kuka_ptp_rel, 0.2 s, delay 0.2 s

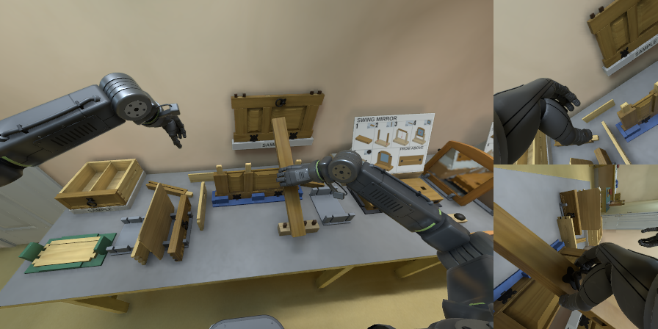R joints 34 58 -36 118 76 -56 -68, 509 -193 271, 63 -1 -77, -9 99 -8, 41, tips 13 11 105, 18 65 105, 3 65 105, -10 65 102, -23 66 91. L joints 97 47 -83 101 71 -72 60, 587 160 415, 0 -17 -99, -100 -1 0, 41, tips 13 -12 105, 18 -66 106, 3 -66 105, -10 -67 102, -23 -68 92. Torso joints 789. Base. Head -5 43. Camera 136 -9 714, 73 -7 -68, -9 -100 0

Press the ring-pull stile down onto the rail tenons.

R: PTP_REL {A1 5.47, A2 -3.48, A3 -4.01, A4 -1.74, A5 -1.48, A6 -4.87, A7 -3.97}
R: GRIP(26.7)
R: SET_thumb({thumb_x -1.2, thumb_y 0.1, thumb_z -0.1})
R: SET_middle({middle_x 0.8, middle_y -0.4, middle_z -1.0})
L: PTP_REL {A1 0.00, A2 0.05, A3 0.00, A4 0.13, A5 -0.04, A6 -0.02, A7 0.09}
L: GRIP(41.4)
